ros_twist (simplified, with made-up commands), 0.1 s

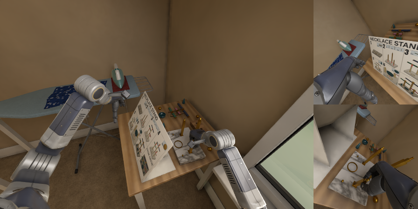R 504 -165 842, 0 0 -100, 95 30 0, 1, tips 16 35 124, 16 59 125, 7 45 63, -10 42 56, -22 42 51. L 545 227 1024, 0 0 -100, -100 0 0, 96, tips 15 12 123, 21 -106 124, 4 -106 125, -13 -107 122, -28 -104 102. Base. Head 4 39. Camera 119 7 1435, 77 6 -63, 7 -100 0

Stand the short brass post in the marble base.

right_twist: {linear: {x: 0.000, y: 0.000, z: 0.000}, angular: {x: 0.00, y: 0.00, z: 0.00}}
right_gripper: {position: 0.005}
right_thumb: {thumb_x: -0.002, thumb_y: -0.019, thumb_z: 0.001}
right_index: {index_x: -0.001, index_y: 0.018, index_z: 0.002}
right_middle: {middle_x: 0.000, middle_y: 0.000, middle_z: 0.000}
right_ring: {ring_x: 0.000, ring_y: 0.000, ring_z: 0.000}
right_little: {little_x: 0.000, little_y: 0.000, little_z: 0.000}
left_twist: {linear: {x: 0.000, y: 0.000, z: 0.000}, angular: {x: 0.00, y: 0.00, z: 0.00}}
left_gripper: {position: 0.096}
left_thumb: {thumb_x: 0.000, thumb_y: 0.000, thumb_z: 0.000}
left_index: {index_x: 0.000, index_y: 0.000, index_z: 0.000}
left_middle: {middle_x: 0.000, middle_y: 0.000, middle_z: 0.000}
left_ring: {ring_x: 0.000, ring_y: 0.000, ring_z: 0.000}
left_little: {little_x: 0.000, little_y: 0.000, little_z: 0.000}
cmd_vel: {linear: {x: 0.000, y: 0.000}, angular: {z: 0.00}}
head: {pan: 0.00, tilt: 0.00}
